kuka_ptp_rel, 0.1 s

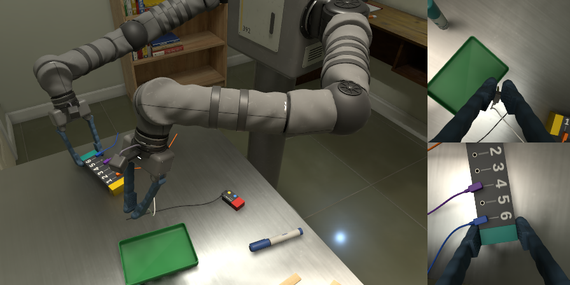R joints 66 15 -56 53 -141 107 79, 671 -87 22, -3 34 -94, 99 11 1, 49. L joints 85 41 -83 84 -136 93 31, 686 257 124, 35 -1 -94, 25 -96 10, 7. Camera 844 733 700, -47 -61 -64, -79 61 0

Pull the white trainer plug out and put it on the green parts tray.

R: PTP_REL {A1 0.07, A2 -0.08, A3 0.01, A4 -0.34, A5 0.13, A6 0.09, A7 -0.22}
R: GRIP(38.9)
L: PTP_REL {A1 -0.85, A2 1.05, A3 -0.31, A4 0.29, A5 -0.96, A6 -2.12, A7 -1.12}
L: GRIP(0.0)
